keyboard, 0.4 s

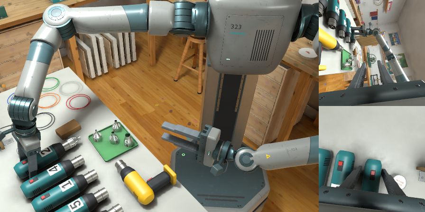R -475 902 674, -17 97 -15, -65 0 76, 71. L 15 723 681, -89 -1 45, 1 -100 1, 40. Camera 1724, -1 67 74, 100 1 0

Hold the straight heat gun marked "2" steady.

R> d4 r45 w1 j1
